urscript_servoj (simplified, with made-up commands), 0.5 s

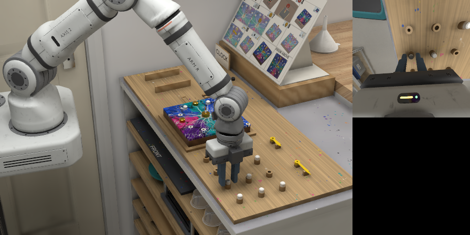R joints 35 44 97 0 40 45, 521 -326 42, -1 1 -100, 99 16 -1, 25. Torso joints 555. Base. Camera 115 -1494 952, 20 84 -51, 97 -24 -2
servoj([0.6162, 0.7629, 1.6957, -0.0001, 0.6924, 0.7906])
rq_move(198)
set_torso([0.555])
set_base([0.000, 0.000, 0.0000])

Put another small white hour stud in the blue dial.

servoj([0.6144, 0.7631, 1.6961, 0.0000, 0.6920, 0.7923])
rq_move(255)
